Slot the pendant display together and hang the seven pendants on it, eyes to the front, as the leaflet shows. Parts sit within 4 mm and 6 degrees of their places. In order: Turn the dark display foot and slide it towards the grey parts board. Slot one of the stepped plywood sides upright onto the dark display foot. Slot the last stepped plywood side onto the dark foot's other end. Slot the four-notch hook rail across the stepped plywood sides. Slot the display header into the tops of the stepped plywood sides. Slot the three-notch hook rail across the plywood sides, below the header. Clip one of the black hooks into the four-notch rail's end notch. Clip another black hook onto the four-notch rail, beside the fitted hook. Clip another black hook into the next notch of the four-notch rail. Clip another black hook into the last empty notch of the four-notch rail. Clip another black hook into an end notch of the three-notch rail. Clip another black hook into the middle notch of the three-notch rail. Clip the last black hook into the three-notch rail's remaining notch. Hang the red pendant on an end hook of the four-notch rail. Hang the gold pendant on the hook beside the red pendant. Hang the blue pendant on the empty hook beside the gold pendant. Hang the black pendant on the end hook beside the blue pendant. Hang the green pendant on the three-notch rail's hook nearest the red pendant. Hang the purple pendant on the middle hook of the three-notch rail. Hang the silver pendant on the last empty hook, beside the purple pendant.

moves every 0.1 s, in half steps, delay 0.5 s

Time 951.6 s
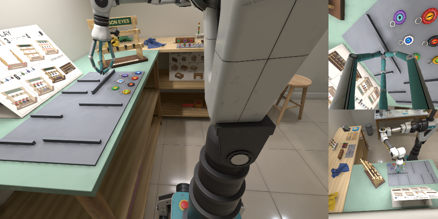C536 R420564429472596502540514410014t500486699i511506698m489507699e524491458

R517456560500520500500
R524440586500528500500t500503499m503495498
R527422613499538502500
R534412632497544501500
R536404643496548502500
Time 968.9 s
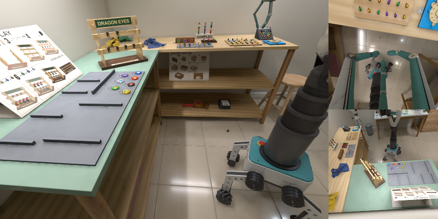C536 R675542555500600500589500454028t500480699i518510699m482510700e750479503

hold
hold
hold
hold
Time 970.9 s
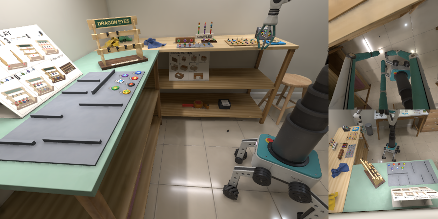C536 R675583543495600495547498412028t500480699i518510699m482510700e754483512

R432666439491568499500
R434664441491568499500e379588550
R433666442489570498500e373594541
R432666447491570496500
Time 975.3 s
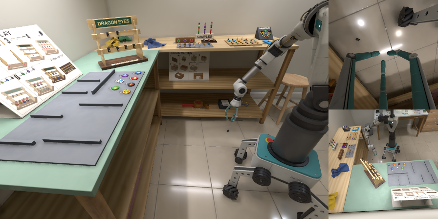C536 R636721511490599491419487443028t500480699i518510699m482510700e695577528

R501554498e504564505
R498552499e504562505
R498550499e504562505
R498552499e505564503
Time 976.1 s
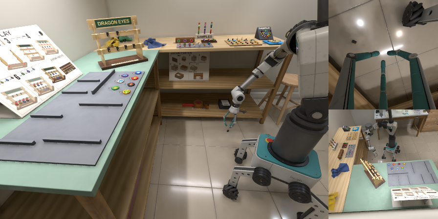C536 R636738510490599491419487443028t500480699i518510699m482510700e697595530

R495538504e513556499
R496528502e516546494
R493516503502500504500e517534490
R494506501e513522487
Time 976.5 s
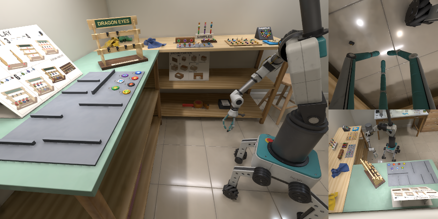C536 R636747510490599491419487443028t500480699i518510699m482510700e698605530

hold
hold
hold
hold
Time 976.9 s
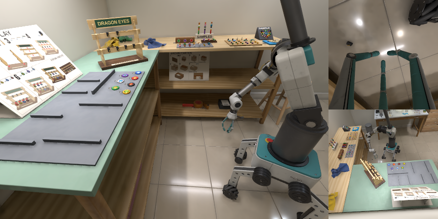C536 R635752511489599491419486443028t500480699i518510699m482510700e701612530

hold
R511506512501500498500
R521514529
R533524547
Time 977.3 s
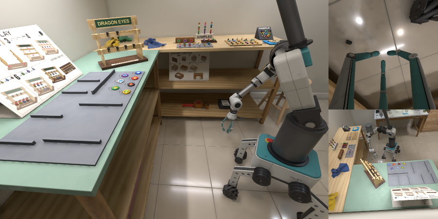C536 R634753511488599492419486443028t500480699i518510699m482510700e702613529

R543530561504500498500
R548534569
R550536573504498498500
R551538574
R551538574504498498500
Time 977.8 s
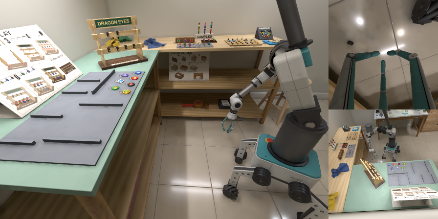C536 R637755515489599492419486443028t500480699i518510699m482510700e702613529

R551538574
R551538574504500498500
R550538573504500498500
R548536569504500498500
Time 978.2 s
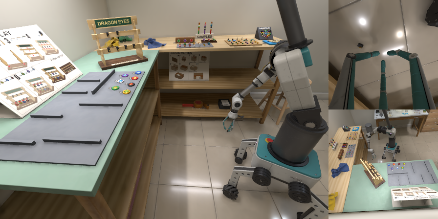C536 R644760526490599493419488442028t500480699i518510699m482510700e702614528

R542530560504498498500
R534522545
R522512527
R513506513503500499500
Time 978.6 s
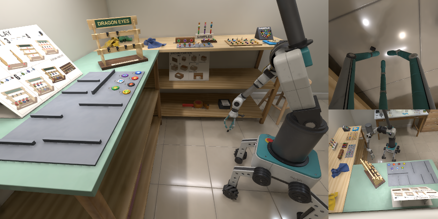C536 R652767538491599494419490442028t500480699i518510699m482510700e701617526

R504500505
hold
hold
hold
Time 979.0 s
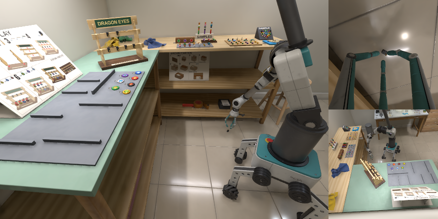C536 R658771546492600495420491441028t500480699i518510699m482510700e700621523

hold
hold
hold
hold
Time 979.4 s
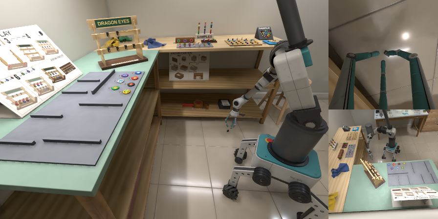C536 R658772547492600496420492441028t500480699i518510699m482510700e700621523

hold
R499496502
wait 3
R496516495500502500500
R495536494499504497500
R491550492499506497500
R493550493501506496500
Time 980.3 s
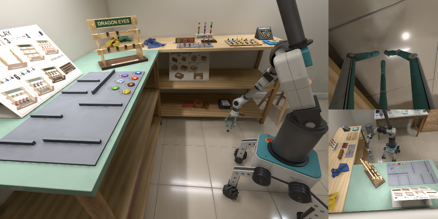C536 R658772547492600496420492441028t500480699i518510699m482510700e700621523

R495542494
R498534496501502498500
hold
R498508499
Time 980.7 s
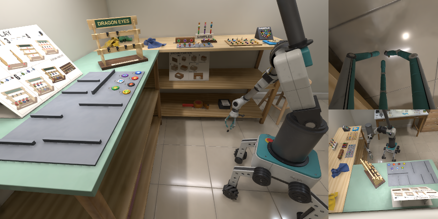C536 R658776547493600496419492443028t500480699i518510699m482510700e697625521

hold
Rt500502500i498499500m503498499
Rt500504500i496498500m505497499
Rt500504500m505498500
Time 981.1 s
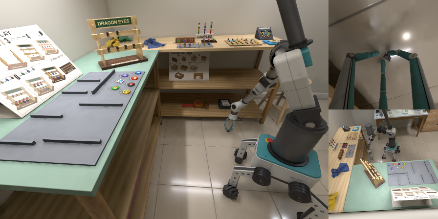C536 R657783546494600496418493444028t500480699i518510699m482510700e692631517

Rt500504500i496498500m504498500
Rt500499500i501500500m499500500
Rt500504499i495497498m505497498
Rt500505499i493496498m507496498
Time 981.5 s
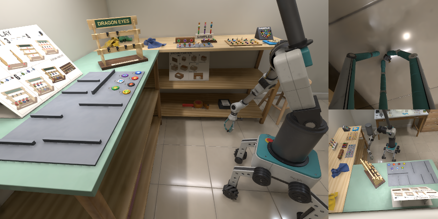C536 R657783546494600496418493444023t500482699i516509699m485508699e692632516

hold
Rt500502499
hold
Rt500497501i499502501m500503501
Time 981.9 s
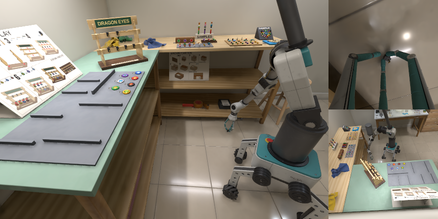C536 R657783546494600496418493444017t500485699i513507699m488507699e692632516

R501490498t500497502
R501482498i498501501m500503501
R500466500i497500500m501502500
R498450499
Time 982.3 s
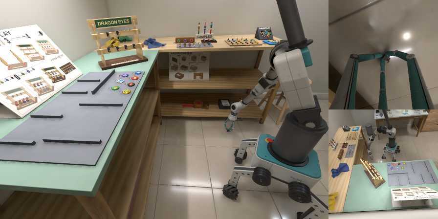C536 R657783546494600496418493444010t500490698i512505699m489504699e692632516

R498444499i497500499
R498448499
R499462497i497499499m502499499
Rm503499499
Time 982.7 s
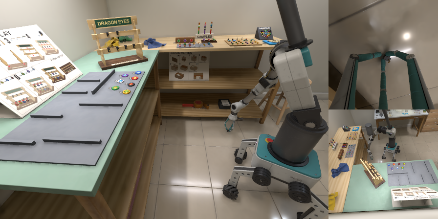C536 R657782546494600497418493444015t500487700i513507700m488507700e693630518

hold
Ri497499499m503499499
hold
Rm504499499
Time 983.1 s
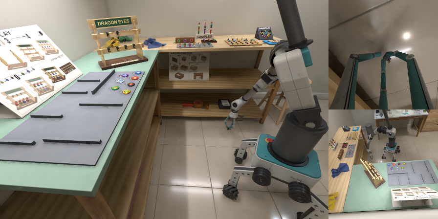C536 R657774546494600497418493444015t500487700i512507700m487508700e698623523

R498496496i497499499m504499499
R492488487
R482478473m504499499
R468462454i496499499
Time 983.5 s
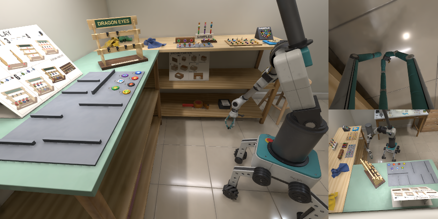C536 R657773546494600496417493444015t500487700i512507700m487507700e698622523

R458452437m504498499
R450444425
R448440421m505499499
R447440418i496499498
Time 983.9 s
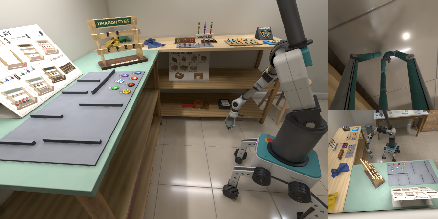C536 R656772544494600496418493444014t500487700i512507700m488507700e698621524

R447438418
R445440417m505500498e498486511
R447438418i495499499
R446440420
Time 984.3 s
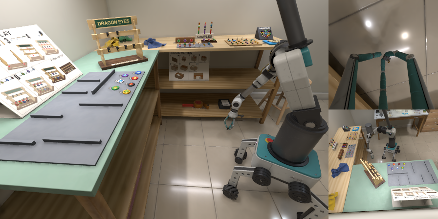C536 R649765534494600497418493444014t500487700i512507700m488506700e700615528

R450444425
R458454437
R469464453
R481478470m505500499
